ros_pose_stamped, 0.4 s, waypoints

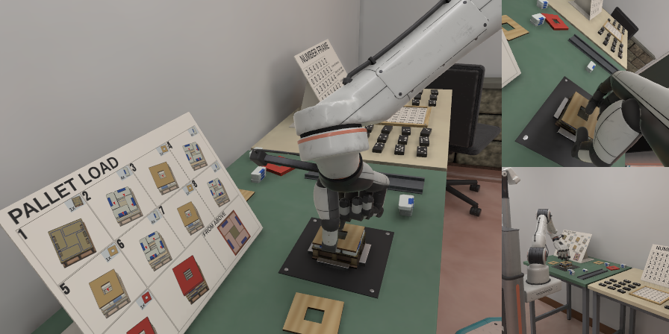R 552 288 52, 0 1 -100, -2 -100 -1, 17, tips 24 39 155, 25 91 157, 9 63 91, -14 59 81, -32 59 74. Base. Camera 419 871 483, 41 -81 -42, -90 -42 -9
pose: {position: {x: 0.5518, y: 0.2885, z: 0.0521}, orientation: {x: -1.000, y: 0.009, z: 0.000, w: 0.007}}
gripper: {position: 0.0171}
thumb: {thumb_x: 0.0245, thumb_y: 0.0387, thumb_z: 0.1553}
index: {index_x: 0.0245, index_y: 0.0908, index_z: 0.1566}
middle: {middle_x: 0.0090, middle_y: 0.0634, middle_z: 0.0914}
ring: {ring_x: -0.0143, ring_y: 0.0589, ring_z: 0.0812}
little: {little_x: -0.0315, little_y: 0.0593, little_z: 0.0736}
base: {forward: 0.0000, left: 0.0000, turn_left: 0.000}

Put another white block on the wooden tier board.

pose: {position: {x: 0.5523, y: 0.2888, z: 0.0802}, orientation: {x: -1.000, y: 0.008, z: 0.000, w: 0.006}}
gripper: {position: 0.0238}
thumb: {thumb_x: 0.0240, thumb_y: 0.0354, thumb_z: 0.1553}
index: {index_x: 0.0239, index_y: 0.0969, index_z: 0.1566}
middle: {middle_x: 0.0090, middle_y: 0.0619, middle_z: 0.1046}
ring: {ring_x: -0.0143, ring_y: 0.0582, ring_z: 0.0898}
little: {little_x: -0.0307, little_y: 0.0569, little_z: 0.0820}
base: {forward: 0.0001, left: 0.0001, turn_left: 0.000}
